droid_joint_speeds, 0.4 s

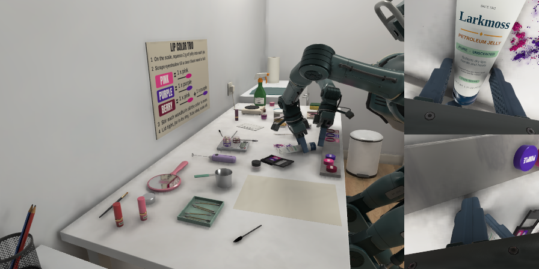R joints 91 31 -104 131 -111 52 -81, 309 21 35, 9 48 -87, -15 87 46, 0. L joints 112 15 -130 99 -46 56 78, 375 34 18, -31 -15 -94, 37 -93 2, 49. Torso joints 261. Base. Camera 296 1169 458, 40 -86 -32, -91 -41 -5

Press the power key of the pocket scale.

[0.02, 0.03, 0.01, 0.07, 0.00, 0.02, 0.04, 1.00, 0.00, 0.00, 0.00, -0.01, 0.00, 0.00, 0.00, 0.47, 0.000, 0.000, 0.000, 0.000]
